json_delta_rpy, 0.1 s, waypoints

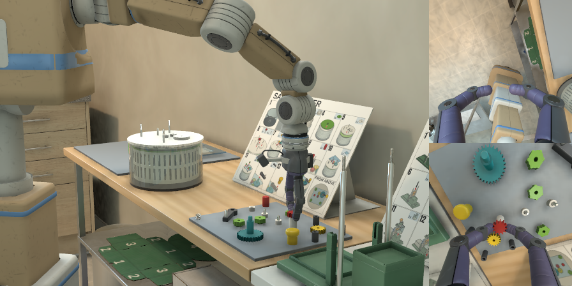R 22 -692 56, 0 0 -100, 95 30 0, 18, tips 0 -19 146, 0 15 146. L 480 176 252, -2 1 -100, 32 -95 -2, 26, tips 0 22 130, 0 -21 130. Base. Camera -1343 -745 500, 96 17 -21, 17 -99 -1

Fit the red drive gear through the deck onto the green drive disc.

{"right": {"position": {"x": -0.2, "y": 0.3, "z": 6.3}, "grip": 0.02, "thumb": {"thumb_x": 0.0, "thumb_y": 12.5, "thumb_z": -4.9}, "index": {"index_x": 0.0, "index_y": -18.3, "index_z": -7.2}}, "left": {"position": {"x": 0.4, "y": -0.5, "z": 0.2}, "rotation": {"roll": 0.0, "pitch": 0.0, "yaw": -0.5}, "thumb": {"thumb_x": 0.0, "thumb_y": 0.5, "thumb_z": -0.6}, "index": {"index_x": 0.0, "index_y": -0.3, "index_z": 0.1}}, "base": {"forward": -0.3, "left": 0.3, "turn_left": 0.0}}
